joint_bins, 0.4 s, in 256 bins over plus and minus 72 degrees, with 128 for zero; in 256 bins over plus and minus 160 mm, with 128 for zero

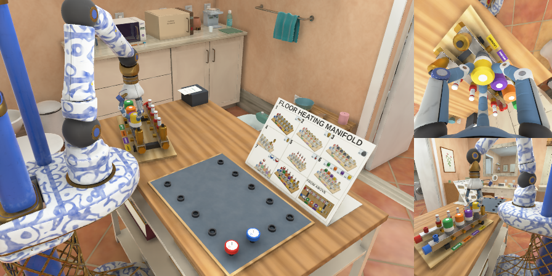R joints -39 10 4 125 0 45 -54, 317 237 166, 0 0 -100, -13 99 0, 37, tips 0 -26 146, 22 13 146, -24 14 146. Torso joints 592. Base. Camera -97 -944 801, 47 71 -52, 84 -54 1

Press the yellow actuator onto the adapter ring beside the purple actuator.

128 131 128 130 128 124 128 41 128 128 128 128 128 128 128 128 128 128 128 128 128
